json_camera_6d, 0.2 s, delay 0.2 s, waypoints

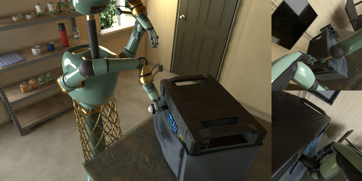R 96 73 814, 26 77 58, 16 56 -81, 24, tips 10 21 104, 17 57 105, 3 58 105. L 43 -210 834, 1 82 57, -69 -41 60, 81, tips 13 10 103, 18 -89 104, 3 -89 105. Camera 699, 0 -82 -57
{"right": {"position": [0.096, 0.073, 0.814], "rotation": [0.952, -0.307, -0.019, 0.164, 0.560, -0.812], "gripper": 0.024, "thumb": [0.010, 0.021, 0.104], "index": [0.017, 0.057, 0.105], "middle": [0.003, 0.058, 0.105]}, "left": {"position": [0.043, -0.210, 0.834], "rotation": [-0.724, 0.396, -0.565, -0.690, -0.408, 0.597], "gripper": 0.081, "thumb": [0.013, 0.010, 0.103], "index": [0.018, -0.089, 0.104], "middle": [0.003, -0.089, 0.105]}}

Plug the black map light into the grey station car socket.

{"right": {"position": [0.108, 0.072, 0.818], "rotation": [0.953, -0.303, -0.012, 0.167, 0.560, -0.811], "gripper": 0.010, "thumb": [0.015, 0.053, 0.091], "index": [0.017, 0.034, 0.096], "middle": [0.003, 0.046, 0.100]}, "left": {"position": [0.043, -0.210, 0.834], "rotation": [-0.723, 0.395, -0.567, -0.690, -0.408, 0.597], "gripper": 0.081, "thumb": [0.013, 0.010, 0.103], "index": [0.018, -0.089, 0.104], "middle": [0.003, -0.089, 0.105]}}
